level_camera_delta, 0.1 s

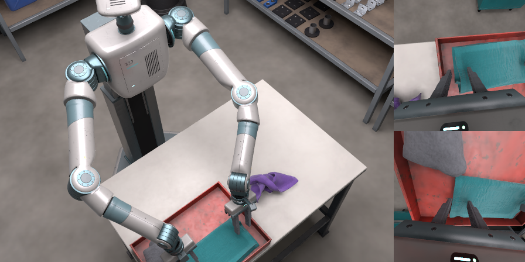R -116 1643 497, 28 95 -13, 78 -14 60, 49. L 93 1643 657, 7 95 -30, -78 -14 -61, 49. Base. Camera 1690, -5 82 57, 100 6 0

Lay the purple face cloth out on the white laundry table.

R491446512500500500500 L496446516500501500500 B500500500
